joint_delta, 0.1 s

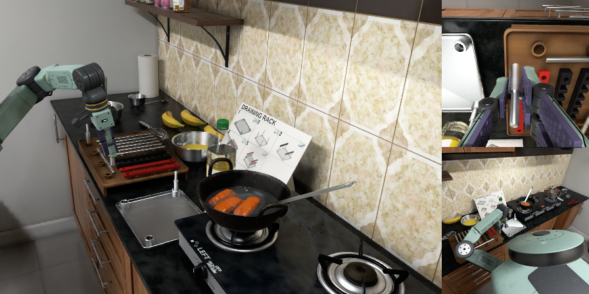R joints -50 115 63 115 67 99 106, 630 -101 155, 20 1 -98, -3 100 1, 14. Torso joints 571. Base. Camera 364 -1334 699, 43 81 -39, 89 -46 4

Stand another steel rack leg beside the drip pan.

R624504530457525510425493 T501 B500500500
